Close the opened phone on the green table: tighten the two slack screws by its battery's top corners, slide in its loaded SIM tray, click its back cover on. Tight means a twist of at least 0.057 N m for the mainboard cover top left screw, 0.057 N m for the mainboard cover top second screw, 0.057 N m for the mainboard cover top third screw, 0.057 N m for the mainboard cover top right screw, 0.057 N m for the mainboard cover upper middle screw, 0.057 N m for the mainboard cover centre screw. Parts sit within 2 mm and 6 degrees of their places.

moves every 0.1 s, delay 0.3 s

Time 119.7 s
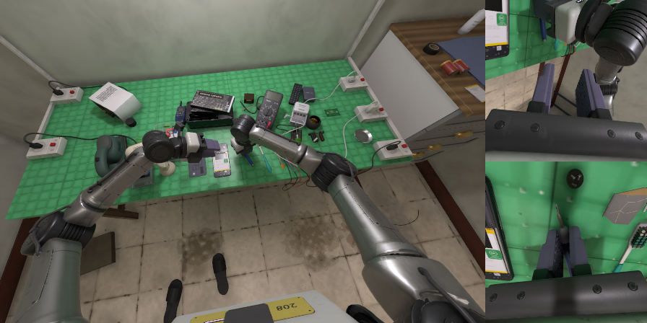C566 R501668334501600499586500550012e570621291 L476628316578557526554418518030e384616247

hold
hold
hold
hold
hold
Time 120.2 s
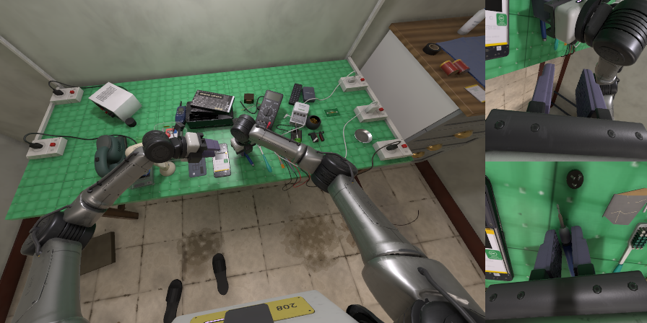C566 R501668334501600499586500550020e570621291 L476628316578557526554418518030e384616247

hold
R500495500e502496503 L494502496498497504494
R500489501500500500517e503493504 L486505490496494509500
R500482506500498501500 L476509483494490516500
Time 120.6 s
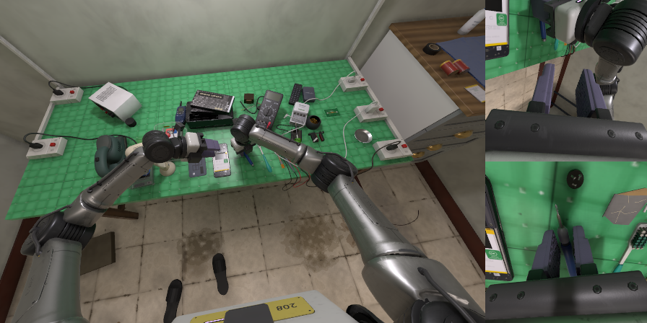C566 R501668334501600499586500550020e570621291 L476628316578557526554418518030e384616247

R499477514501497501500 L467513476492487521500
R499475527502494502500 L462514472490485525500
R499477537502491502500 L459514471489484527500
R499481536502491502500 L458514470488483527500e488483496
